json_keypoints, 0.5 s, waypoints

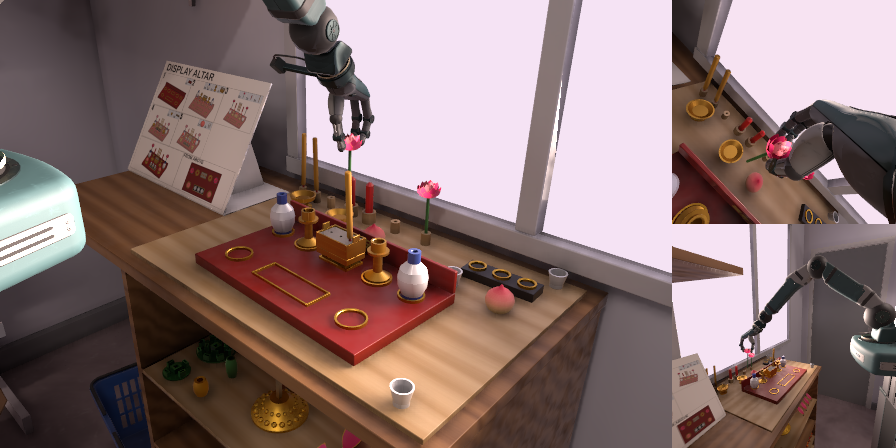R 713 -86 207, 2 -2 -100, 99 -14 2, 33, tips 15 22 124, 24 71 125, 6 71 125. Base. Camera -196 -553 509, 80 43 -42, 48 -88 1
{"arm": {"points": [710.5, -84.5, 326.9, 686.1, -82.8, 206.4, 738.9, -90.0, 207.4], "thumb": [15.2, 22.5, 124.1], "index": [23.6, 70.8, 124.8], "middle": [6.4, 70.9, 125.1]}, "base": [0.0, 0.0, 0.000]}

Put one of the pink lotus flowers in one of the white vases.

{"arm": {"points": [625.4, 15.0, 355.2, 609.3, 11.3, 234.8, 647.8, 12.4, 235.8], "thumb": [16.0, 28.3, 122.6], "index": [23.4, 68.0, 124.3], "middle": [6.3, 68.7, 124.4]}}
